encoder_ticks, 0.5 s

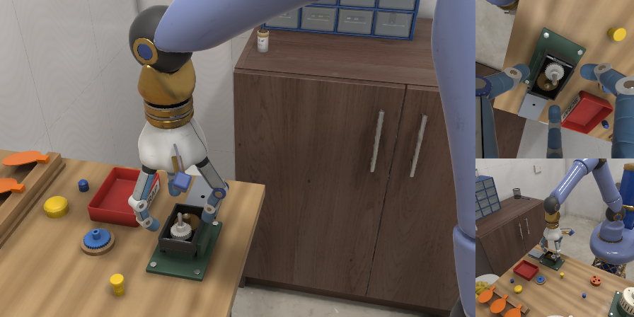R joints 54 23 41 105 -18 58 -8, 464 -153 95, 1 0 -100, 100 5 1, 69, tips 0 -42 147, 37 22 147, -37 21 147. Torso joints 430. Camera 188 353 600, 28 -75 -60, -94 -34 -1
2663,2314,2518,3246,1845,2705,1957,69,0,-42,147,37,22,147,-37,21,147,430

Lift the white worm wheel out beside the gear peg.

2654,2328,2508,3257,1833,2682,1965,26,0,-20,147,18,10,147,-17,10,147,430
